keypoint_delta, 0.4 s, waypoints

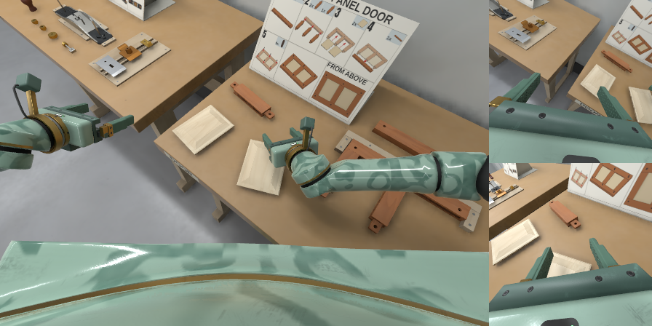R 98 535 370, -22 51 83, 97 0 26, 70. L -319 417 347, 24 57 78, 96 0 -29, 110. Base. Camera 1470, 0 88 47, 100 0 0

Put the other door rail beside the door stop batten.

R501500500500500500500500500 L501500500500500500500499500 B507507561
